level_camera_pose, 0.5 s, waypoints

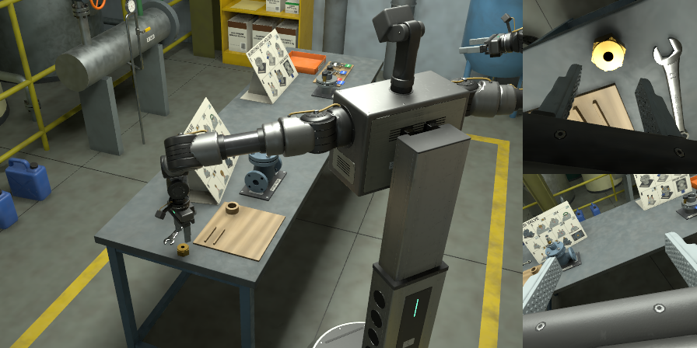R 749 725 1935, -79 29 54, 57 4 82, 110. L -279 1236 1493, 0 100 1, -56 -1 83, 58. Base. Camera 2118, 0 55 83, 100 0 0
R687681734421529554557504582110 L430809623500600501444499583058 B500500500

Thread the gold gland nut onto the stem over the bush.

L429814621500600500440500580058
